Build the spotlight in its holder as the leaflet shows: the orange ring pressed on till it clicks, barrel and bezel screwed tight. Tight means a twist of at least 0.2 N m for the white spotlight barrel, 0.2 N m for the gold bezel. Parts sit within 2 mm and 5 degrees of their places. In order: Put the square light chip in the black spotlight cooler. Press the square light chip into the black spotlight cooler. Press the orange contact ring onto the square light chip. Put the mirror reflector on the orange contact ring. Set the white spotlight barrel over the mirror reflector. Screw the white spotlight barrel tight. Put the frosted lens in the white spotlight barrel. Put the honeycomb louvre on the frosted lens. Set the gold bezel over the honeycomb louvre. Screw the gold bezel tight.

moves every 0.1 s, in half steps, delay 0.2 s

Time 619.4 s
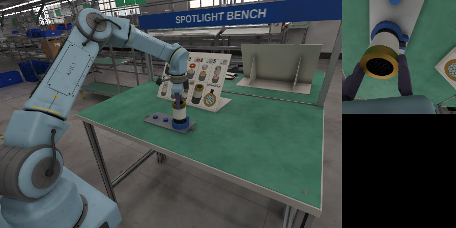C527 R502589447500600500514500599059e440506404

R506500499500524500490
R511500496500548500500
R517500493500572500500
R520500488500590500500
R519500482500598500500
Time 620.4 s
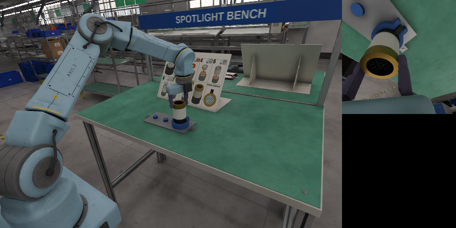C527 R508589442500600500595500532059e440510407

R494500477500600498500e476506511
R488500478500600498500
R484500481500600498500
R481500483500600498500
R479500488500600500500
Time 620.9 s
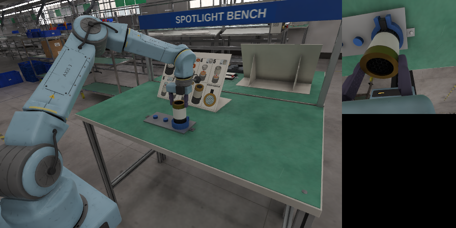C527 R506590435500600500575500434059e433510410

R476500492500600500500
R475500496500600498500
R474500501500600498500
R477500506500598500500
R477500510500596500500e472516515
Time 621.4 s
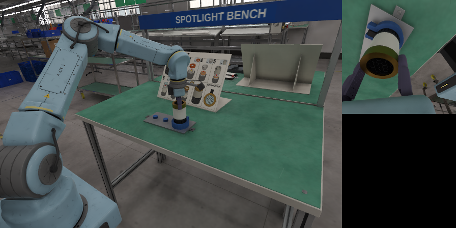C527 R501590432500600500498500400059e427510411

R480500514500594500500e471524520
R483500517500592500500e478520514
R487500517500582500500e487512508
R492500514500564500500e493508505
R496500509500540500500e497504505
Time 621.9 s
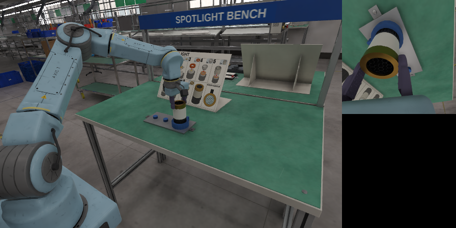C527 R495590435500600500420500440059e420514414

R499500504500516500500e498502502
R500500500500504500500
hold
R500500500500500500511
hold
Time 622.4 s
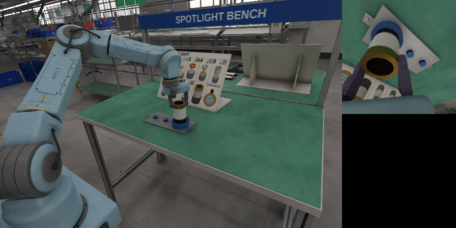C527 R494590437500600500405500468059e419516415

hold
hold
hold
R499500494500482500500
R499500486500456500500
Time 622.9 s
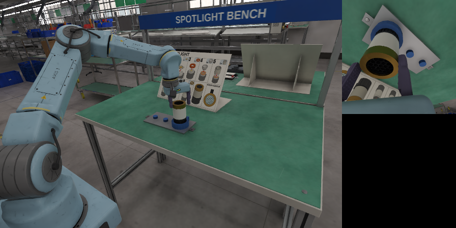C527 R494590437500600500405500468070e419516415

R505500481500434500500
R512500477500418500500e517480485
R518500478500410500500
R521498482500406500500
R526500487500404500500
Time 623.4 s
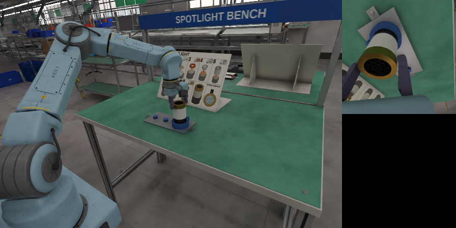C527 R495590433500600500436500423070e422511412

R530500495500402500500
R532500498500400500500
R529500505498398500500e532502496
R530500511498396500500e532506498
R528500517500394500500e532504496
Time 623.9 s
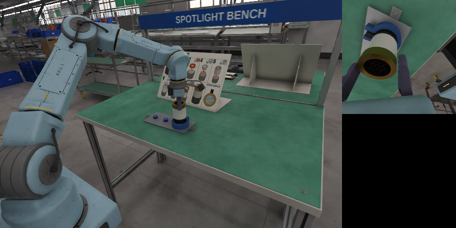C527 R502590431500600500514500401070e429510410

R524500522500392500500
R517500527500392500500
R514500532500390502500
R506500533500390502500
R500500533500390500500
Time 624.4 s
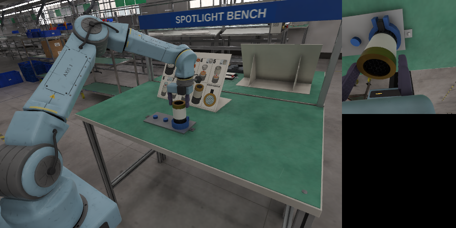C527 R509590436500600500592499460070e437511409

R492500532500390500500
R485500529500390500500
R478500526500390500500
R473500521500390500500
R476500515500406500500e491490496
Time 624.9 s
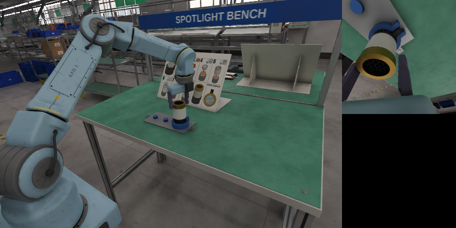C527 R507590446500600500573500568070e441509407

R479500508500426500500
R487500505498456500500
R496500501498484500500
R500500500
hold
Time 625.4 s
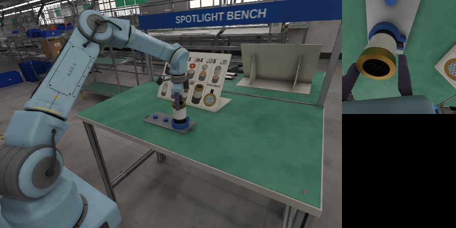C527 R502590448500600500515500599070e440507406

R500500500500500500490
R499500496
R498500490500500500486
hold
R500500498
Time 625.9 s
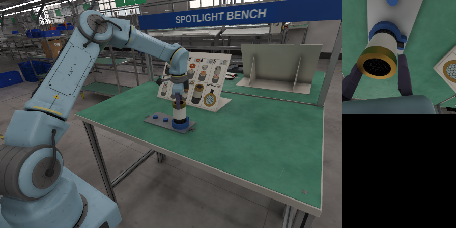C527 R502590448500600500513500599061e440507405

hold
R500500500500502500500
R504500497500516500490
R509500496500538500500
R515500493500564500500
R519500490500584498500
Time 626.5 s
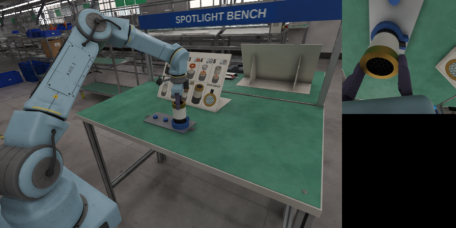C527 R502590447500600500518500598059e440507405

R520500486500594498500
R517500483500596500500
R512500479500598500500
R510500478500598500500
R504500477500596500500
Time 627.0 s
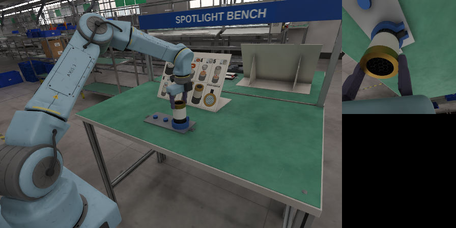C527 R507590444500600500582500557059e440510407

R500500476500596500500
R496500476500596500500
R492500477500596500500
R488500478500598500500
R482500481500598500500
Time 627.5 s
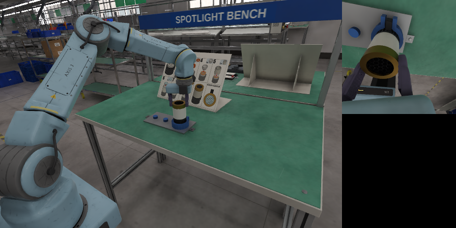C527 R508590437500600500592500460059e436510409

R481500485500600500500
R478500490500598500500e470506512
R477500494500598500500
R475500498500598498500
R476500502500596500500
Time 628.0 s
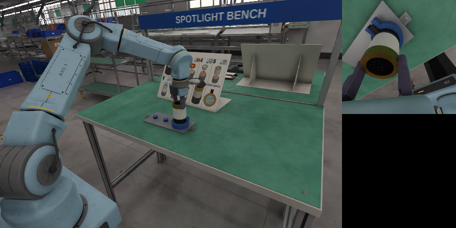C527 R502590432500600500522500403059e428511411

R477500506500596500500
R479500510500588500500
R484500511500578500500
R488500510500564500500
R492500510500552500500
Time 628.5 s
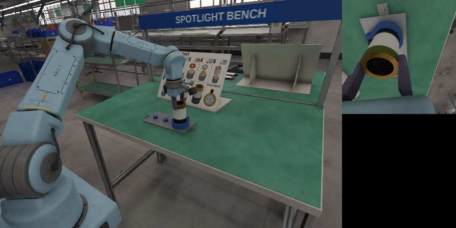C527 R497590434500600500446500416059e423512413

R493500507500542500500
R495500507500534500500
R497500505500528500500
R499500504500522500500
R498500502500518500500
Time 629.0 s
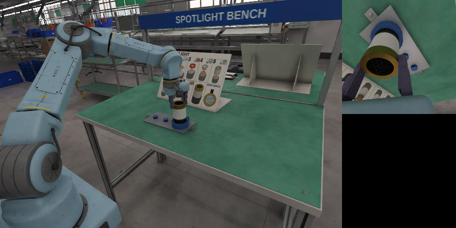C527 R494590436500600500414500449059e420513414

R498500502500516500500e495508505
R498500502500516500500
R498500502500516500500
R498500502500514500500
hold
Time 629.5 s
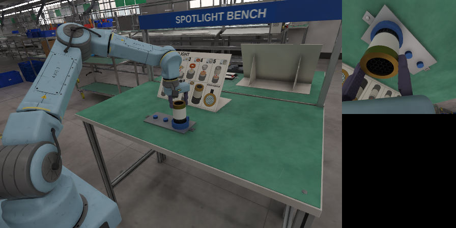C527 R494590437500600500407500463059e419514415

hold
R500500500500506500512
hold
hold
hold
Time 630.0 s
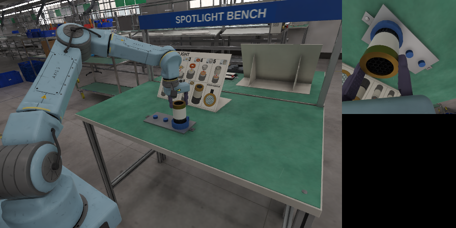C527 R494590438500600500406500466060e419515415

hold
R495498497
R491496498
hold
hold
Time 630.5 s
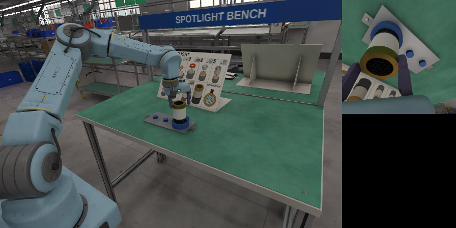C527 R493590437500600500405500468071e418514414

hold
R500500498
R500494498
R500476500
R500454500504500497500
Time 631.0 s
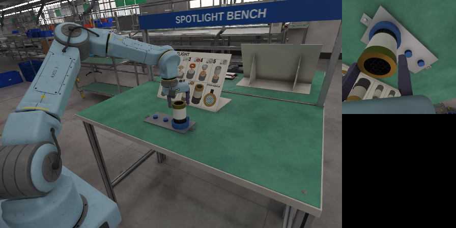C527 R493589437500600500405500468071e418514414

R497434494512500490500
R492428491519500484500
R490436490525500481500
R492452491529500478500
R492462491528500477500
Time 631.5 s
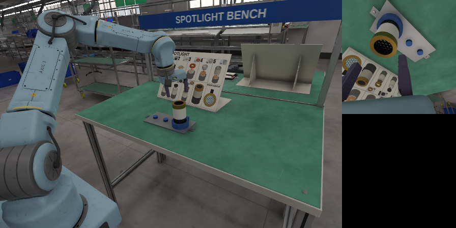C527 R492574436508599511406511469071e413505408

R492468491525500479500e456476470
R495478495518500487500
R497488496511500492500
R500496498505500495500
hold
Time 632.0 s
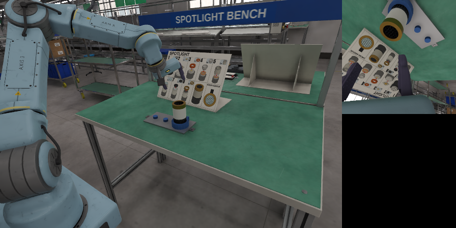C527 R490565434525591533410534474071e401496398

hold
hold
hold
hold
hold
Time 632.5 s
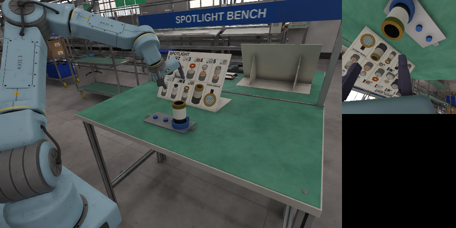C527 R490565433526591533410535475071e400496398

hold
hold
hold
hold
hold
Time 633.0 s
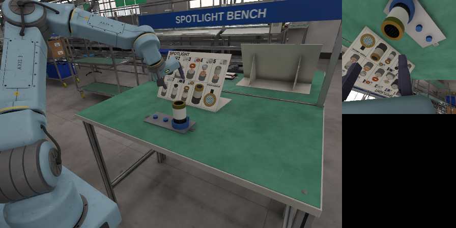C527 R490565434526591533410535475071e400496398

done
